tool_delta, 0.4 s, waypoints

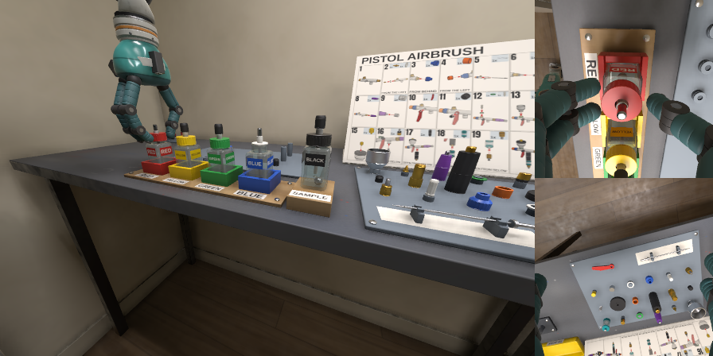R 245 -138 55, 0 100 0, -83 0 56, 126, tips 0 -75 146, 12 74 147, -12 74 147. L -219 38 364, 0 100 -1, 40 1 91, 38, tips 0 28 145, 12 -27 147, -12 -27 146. Base. Head 34 20. Camera 122, 0 35 94, 100 0 0

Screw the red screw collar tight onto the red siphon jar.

R500500500 L502499500500500392501t500500500i500499500m500500500 B500500500
